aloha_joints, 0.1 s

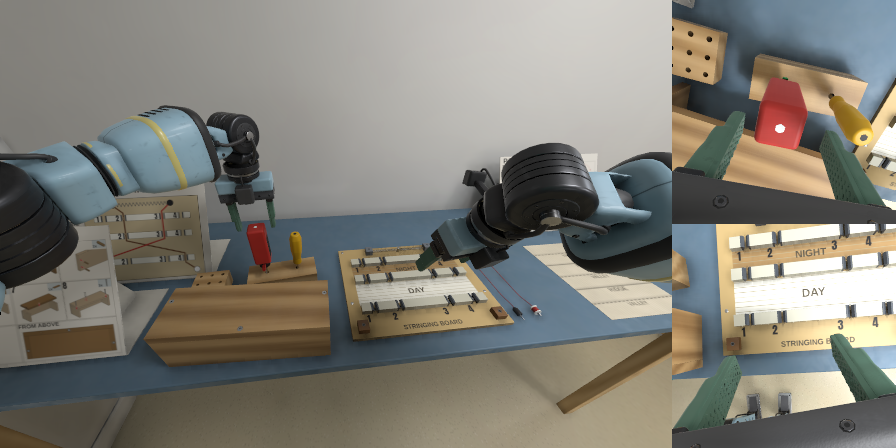R joints 107 59 -70 129 -100 93 60, 442 -240 252, 42 6 -91, 14 -99 0, 80. L joints 123 13 -102 52 -74 92 43, 622 139 238, 0 0 -100, 10 -99 0, 68. Torso joints 470. Base. Camera 159 -9 547, 82 -8 -57, -10 -99 0
[2.140, 0.235, -1.781, 0.905, -1.284, 1.609, 0.752, 0.62, 1.859, 1.035, -1.215, 2.258, -1.752, 1.621, 1.043, 0.73, 0.470, 0.000, 0.000, 0.000]

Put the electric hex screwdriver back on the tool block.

[2.160, 0.227, -1.773, 0.882, -1.276, 1.637, 0.742, 0.62, 1.860, 1.034, -1.215, 2.258, -1.751, 1.622, 1.043, 0.73, 0.470, 0.000, 0.000, 0.000]
